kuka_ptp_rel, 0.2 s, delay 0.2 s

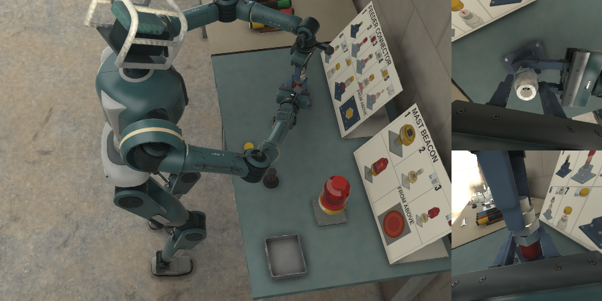R joints 69 7 -101 62 -118 -16 13, 584 173 96, 43 90 -9, 90 -43 2, 38. L joints 86 25 -80 64 -97 95 0, 586 176 140, 0 0 -100, -61 -79 0, 47. Torso joints 416. Base. Camera 156 -1032 1564, 7 54 -84, 99 -13 -1

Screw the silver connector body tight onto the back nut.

R: GRIP(25.8)
L: PTP_REL {A1 -0.34, A2 -0.18, A3 0.50, A4 0.13, A5 -0.87, A6 0.38, A7 24.12}
